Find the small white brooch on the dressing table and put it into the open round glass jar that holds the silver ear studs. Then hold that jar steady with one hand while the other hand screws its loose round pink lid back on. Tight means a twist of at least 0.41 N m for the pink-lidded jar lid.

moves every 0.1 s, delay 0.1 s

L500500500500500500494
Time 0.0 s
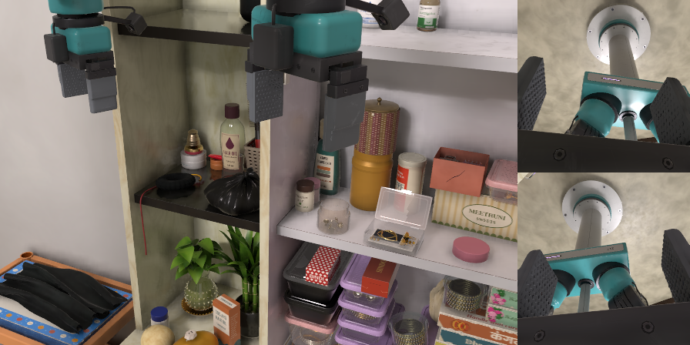C523 R510543377500600501564501423094 L436558450500600500564500423093

L502506500501499499500
L504515500502498499489
L508530501503495498500
L513545501504492496494
L515554502505491495500
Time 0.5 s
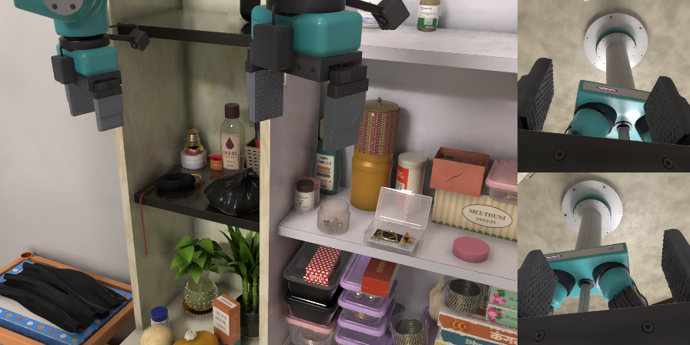C523 R510543377500600501564501423094 L439568451502600503568501427077

L516558502506491495494
L517560502507490495500
L517560501506490495494
L516560501506490495500
L516560501506490495495
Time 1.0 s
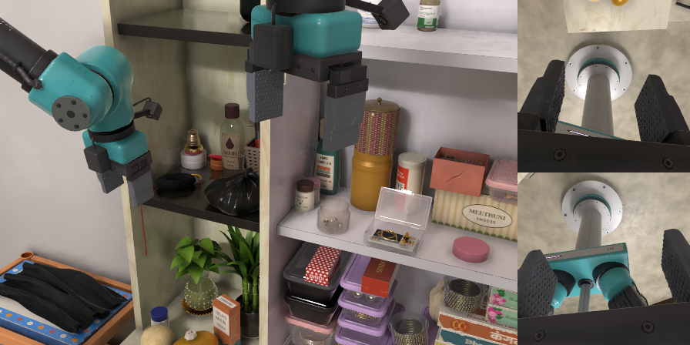C523 R510543377500600501564501423094 L448601452509598516581502441063

L516558501506491494500
L515554501506491495500
L513552501505492496497
L513553501504494496500
L513554502504496496496
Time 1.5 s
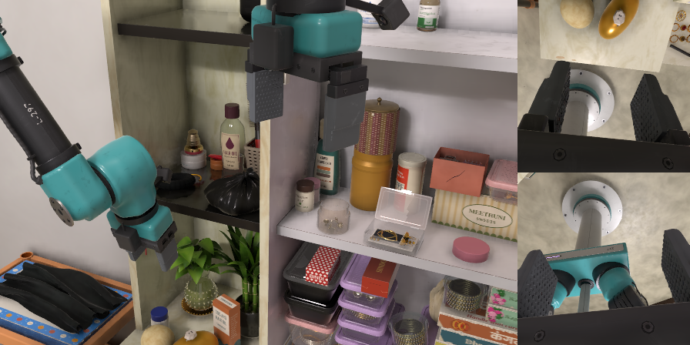C523 R510543377500600501564501423094 L456632453513595529590501456055

L513552503504499497500
L512550504503500497500
L512548504503500498500
L511542504503500498500
L508531503
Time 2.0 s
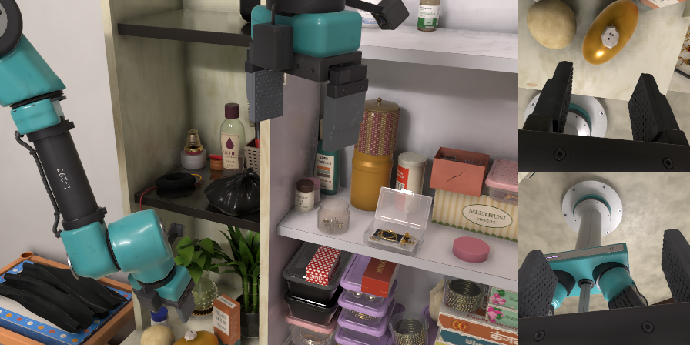C523 R510543377500600501564501423094 L463659454516592535591501458051

L504518502501500499500
L502508501
hold
hold
L501502503501500500497
L503505506
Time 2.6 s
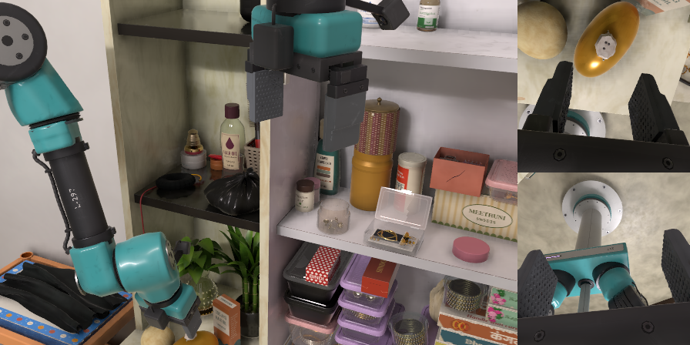C523 R510543377500600501564501423094 L464666455517592536591500458051

L506510511500500500497
L508513515
L507514516500500499497
L506513513
L504512510500500500497
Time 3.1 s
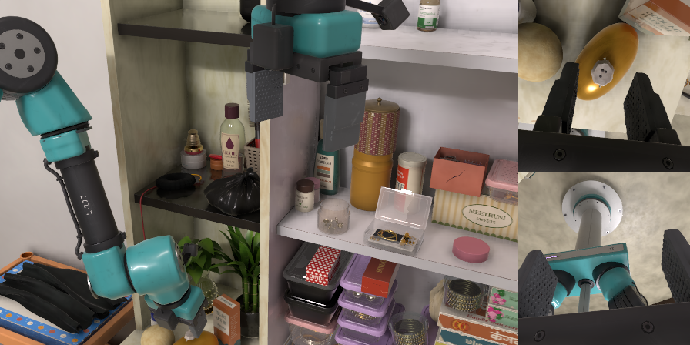C523 R510543377500600501564501423094 L467671461517591537591500458042

L503510506
L502507503501500500497
L501504501
L500502500
hold
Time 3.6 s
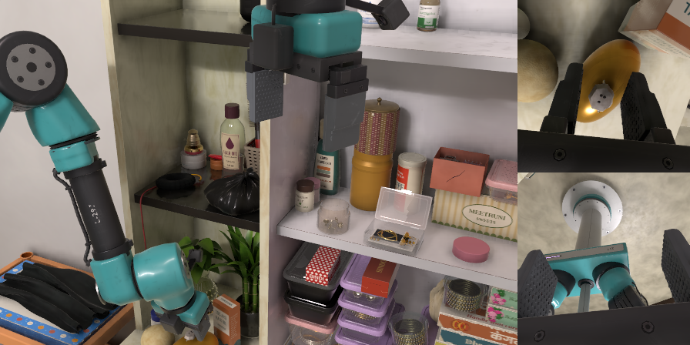C523 R510543377500600501564501423094 L469676464517591538591500458036

hold
L500500500499500500497
hold
L500500500500500500497
hold
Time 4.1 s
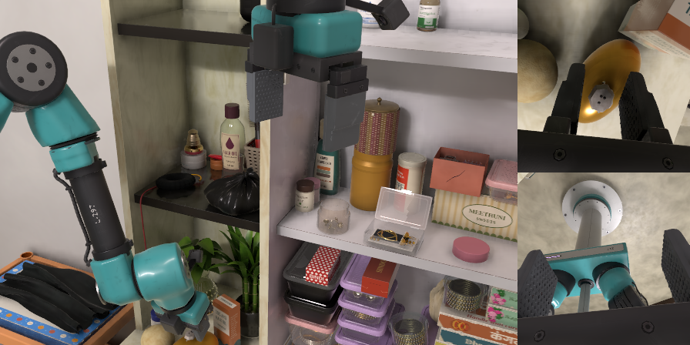C523 R510543377500600501564501423094 L469677464517591537591500458033

L500500500500500500497
hold
L500500500500500500497
hold
L500500500500500500497
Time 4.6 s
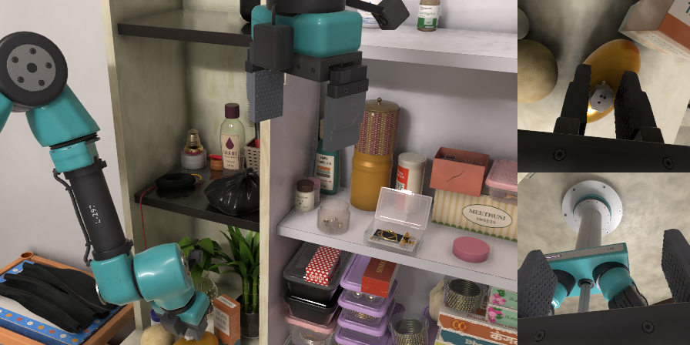C523 R510543377500600501564501423094 L469677464517591537591500458024

hold
L500500500500500500497
hold
L500500500500500500497
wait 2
L499495499
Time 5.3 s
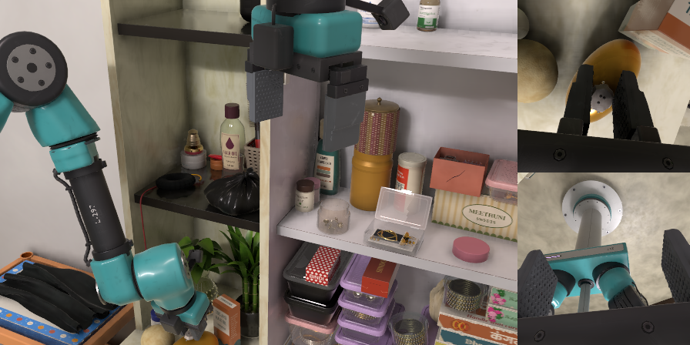C523 R510543377500600501564501423094 L469677464517591537591500458020

L499490497
L499482495
R502502501501499500500 L499475493501500500500
R508509505503495499500 L504470487502498499500
R515517509505491498496 L511467480503497499500
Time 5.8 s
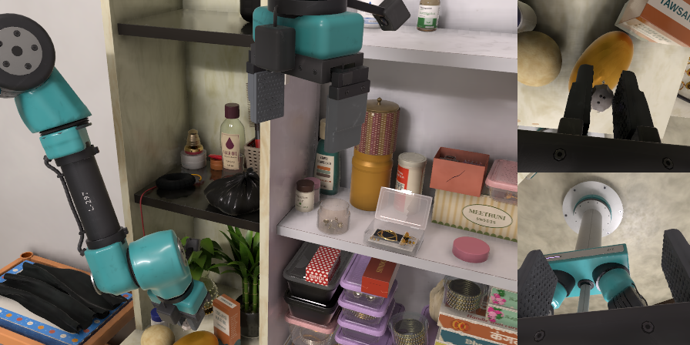C523 R511544377500600502565502424094 L468667462518591538591500458020

R524525514509487497500 L519463473504495499497
R529530517511485497500 L523463469505494498500
R531534519512483496500 L527461469506494498497
R532535520513482496496 L530460472507494498500
R531534519512482496500 L534459480506495498500
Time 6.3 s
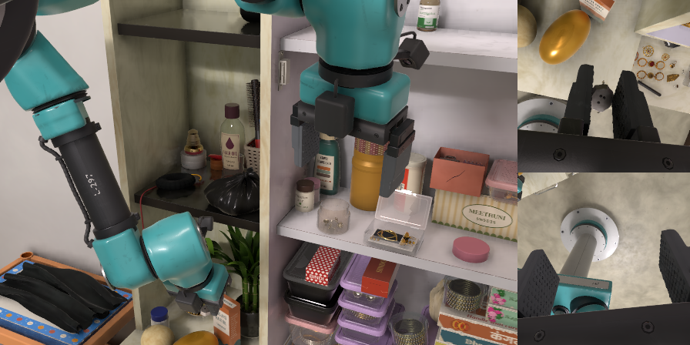C523 R525560386503598521584509446086 L480646446516586548594500467020

R532534520512482496500 L539458487506497498500
R531534520513482496500 L543457493506498498500
R531533519513482496497 L544457496506499499500
R531533519513482496500 L544456497506499499500
R531534520513482496500 L544457497506499498500
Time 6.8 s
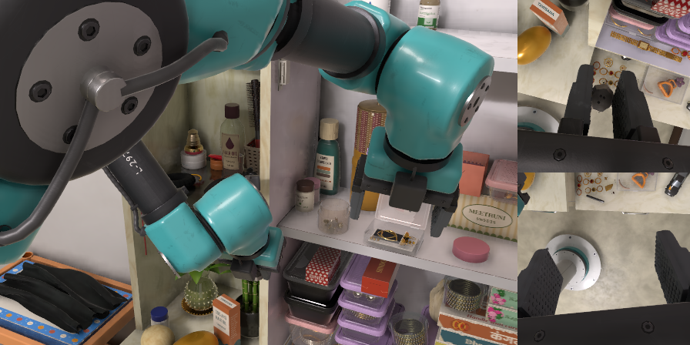C523 R543578397498590543597511480083 L503622440517580558596500472020

R531534519512483496500 L542461500506499498500
R530533518512483496497 L537465506506499498500
R529532518512483496500 L530474515
R527530517512484496500 L522483522502500500500
R521523513509488497500 L514491521
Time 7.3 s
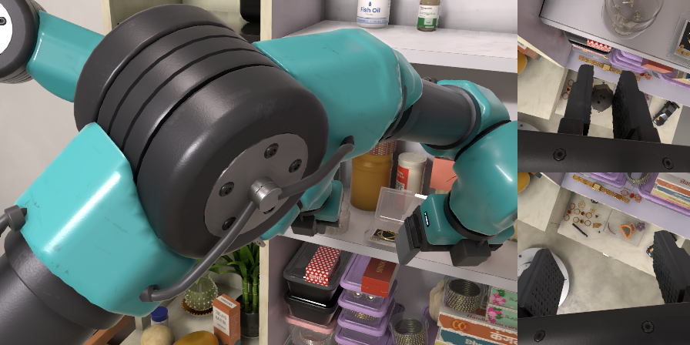C523 R559597407488579560599504515080 L523604444517575564596500474020

R514515508506492498500 L509496516
R506507504503496499500 L504498509
hold
R500499500
hold
